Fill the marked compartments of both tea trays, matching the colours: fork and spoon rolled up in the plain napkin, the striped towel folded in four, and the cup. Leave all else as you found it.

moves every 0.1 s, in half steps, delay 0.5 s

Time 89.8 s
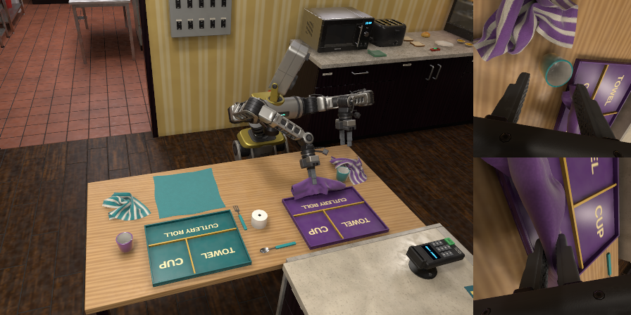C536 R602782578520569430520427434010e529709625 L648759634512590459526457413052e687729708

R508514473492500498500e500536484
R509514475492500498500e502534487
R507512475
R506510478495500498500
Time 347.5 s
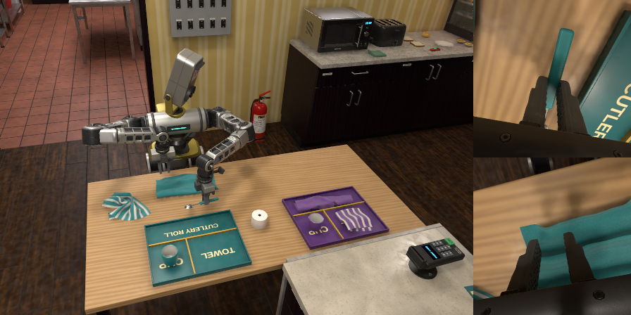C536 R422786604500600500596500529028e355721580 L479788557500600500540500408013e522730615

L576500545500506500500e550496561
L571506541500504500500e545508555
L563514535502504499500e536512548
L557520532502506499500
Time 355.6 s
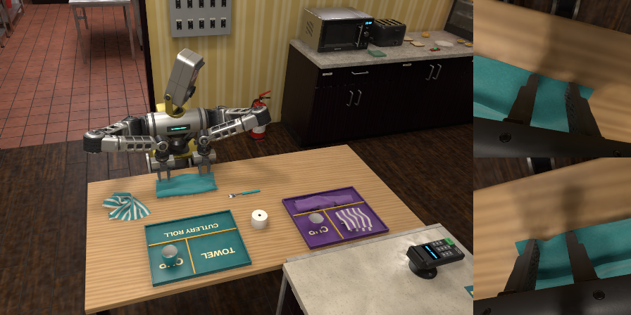C536 R421798604500600500596500529032e356727577 L470798618500600500596500529032e537720631

R503506501 L497504499
R505504502500500500495 L496504500500500500495
R505504502 L495504498
R505504502500500500495 L495504498502500499495
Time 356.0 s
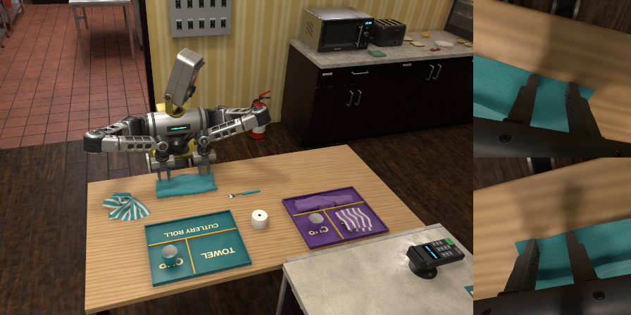C536 R421799604500600500596500529032e356727577 L470799618500600500596500529032e537720631

R505504502 L495504498
R505504502500500500495 L496504497500500500495
R505506502 L495506498
R505506502500500500496 L495506498500500500496
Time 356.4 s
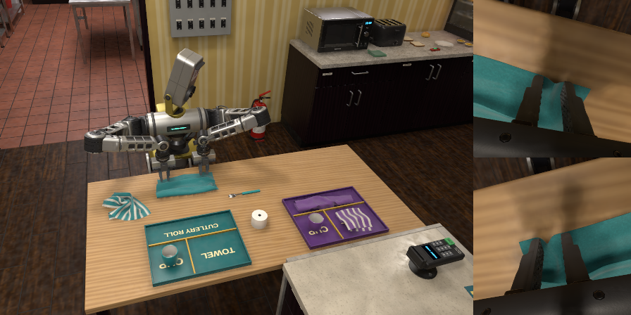C536 R422799604500600500596500529018e357727577 L469799618500600500596500529017e536719630

R505504502 L495504498
R505506502502500499497 L496506497500500500497
R505506502 L496506497
L496504497
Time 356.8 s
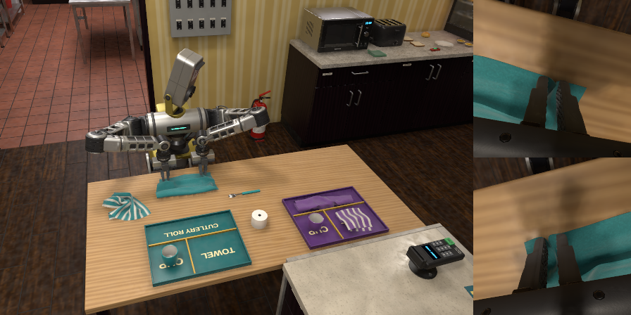C536 R423799604500600499596500529007e359727576 L468799618500600500596500529006e535719629

R503504501
R501504502500500500497
L500506500
hold
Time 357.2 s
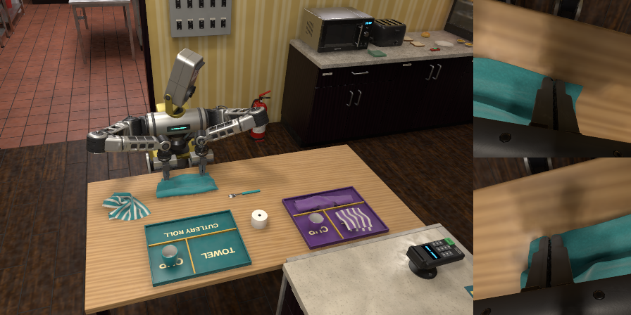C536 R424799604500600500596500529002e360727576 L467799617500600499596500529002e534719628

R500504500500500500504
hold
hold
hold
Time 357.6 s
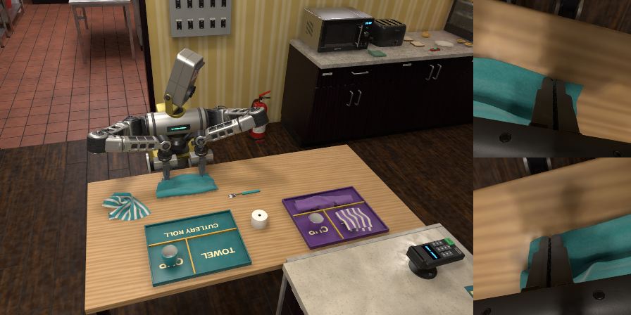C536 R424799604500600499596500529002e360727576 L467799617500600499596500529002e534719628

hold
R500500500 L500500500
R502494499 L499494498
R503482498503500501500 L500482496503500501500
R504468495 L501470493
R505460488505498502500 L502462487504500503500
R506456483506498503500 L504456482506500503500
R507452475508500502500 L505452476508500502500
R508450473511500503500 L508450473510500501500
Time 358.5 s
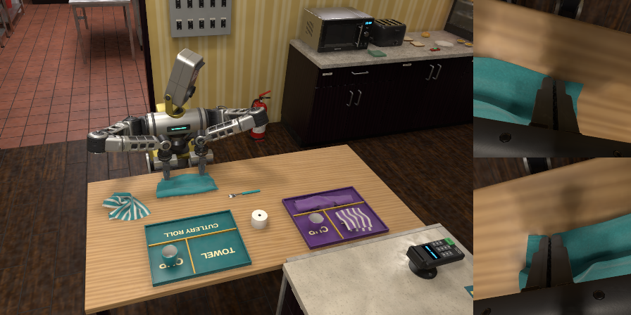C536 R425796604500600501596500529002e360726576 L467796617500600501596500529002e534719629

R509454467511500503500 L509452467511500503500
R512458464511500503500e506488503 L511456462511500503500
R512462456511500503500 L512464456513500502500
R514468451512500505500 L514468451514500504500
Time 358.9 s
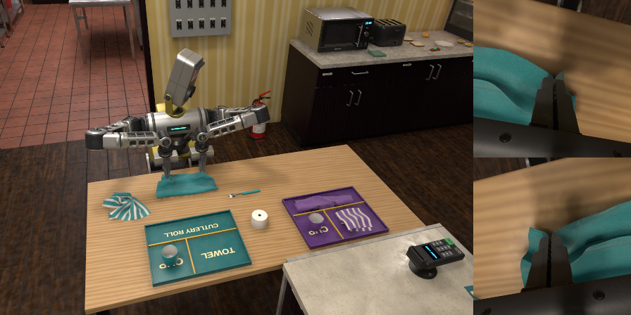C536 R426786600498600506596500529002e358724578 L468786612498600506596500529002e536717632

R515472448512500505500 L516472447514500504500e488502486
R516472447512500505500 L516472447511500503500e484498484
R516472450511500503500 L514472451511500503500e482502480
R513476454511500503500 L513476454511500503500e482504480
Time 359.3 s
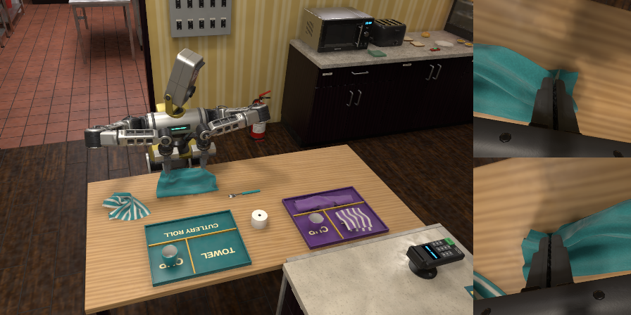C536 R428777593496599513596500529002e358722578 L470778605496599513596500529002e535717631

R510482465508500502500 L510484465508500502500
R506490478 L506488478
R504496491500500500500
R501498497 L501498497500500500500
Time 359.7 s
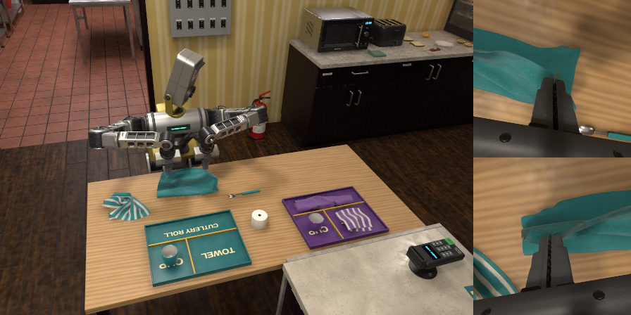C536 R432771581493597523596500529002e364722577 L473771594493597523596500529002e532717628

hold
hold
hold
hold
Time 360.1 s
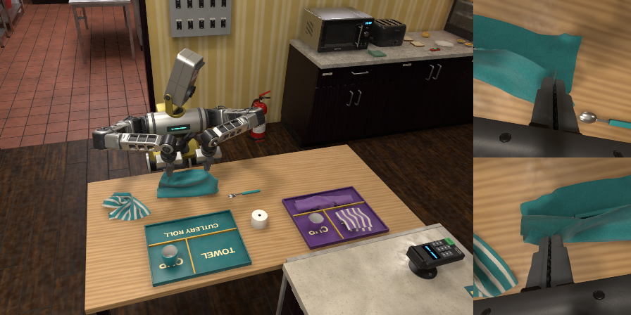C536 R433768576492596527596500529002e367722576 L475768589492596527596500529002e530718625

hold
hold
hold
hold
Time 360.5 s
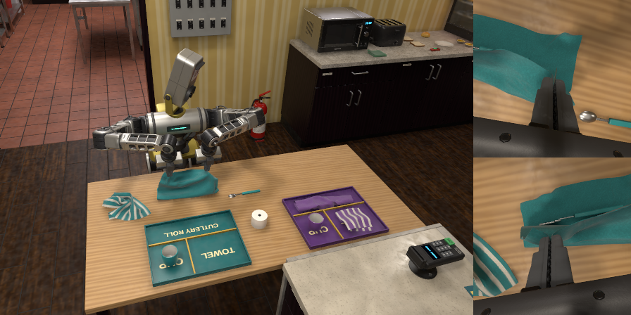C536 R433768576492596527596500529002e367722576 L475768588492596527596500529002e530718625

hold
hold
hold
hold
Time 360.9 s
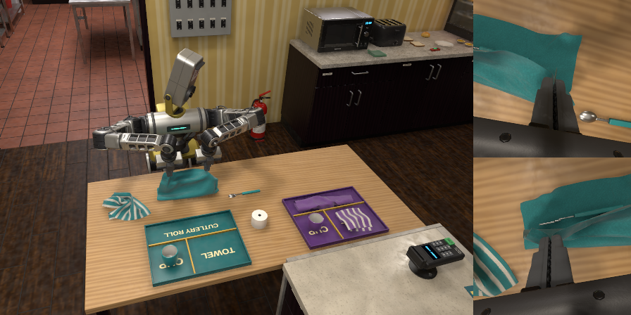C536 R433768576492596526596500529002e367722576 L475768588492596527596500529002e530718625

hold
hold
R502502492501500502500 L502502492
R505504481 L505504481503500501500
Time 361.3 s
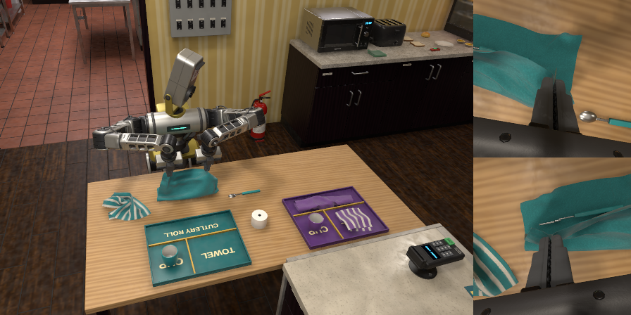C536 R433768576492596526596500529002e367722576 L475768588492596527596500529002e530718625

R510508465503500501500 L511508466
R513512454505502502500 L513512454504500500500
R516514447505502502500 L515514446505500502500
R518514442505500502500 L516514443505500502500
R516514443504500503500 L516514443
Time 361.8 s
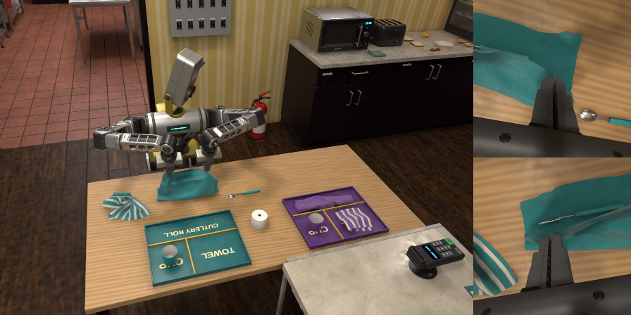C536 R434769573492596527596500529002e369723576 L476769586491596528596500529002e529719624

R515518446503500501500 L515518446503500501500e464514472
R514524451503500501500 L515524453503500501500
R512528456 L513530458
R511532462 L512532461500500500500
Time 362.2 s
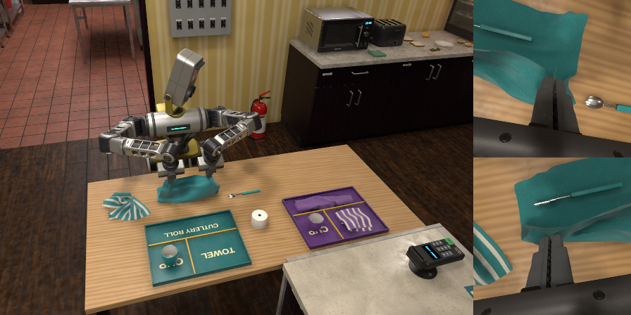C536 R437771563491595531596500529002e376726574 L479771575491595531596500529002e524723618

R510534465500500500500 L511532462
R510534465 L510534465502500499500
R511534466501500502500 L509534467
R509530472 L508532470500500500500
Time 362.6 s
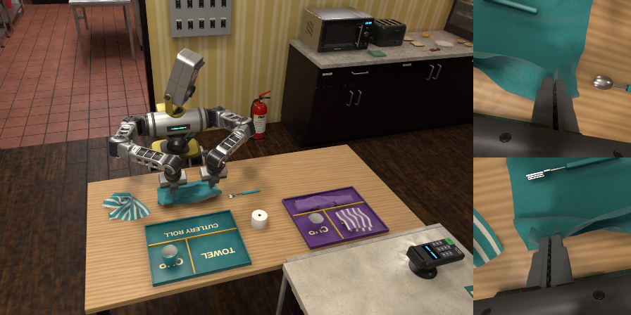C536 R440776552490594534596500529002e386730573 L482776565490594533596500529002e517727613

R508528477 L507528475
R507526480 L505526481
R505526481 L505524481
R505524484 L505524484
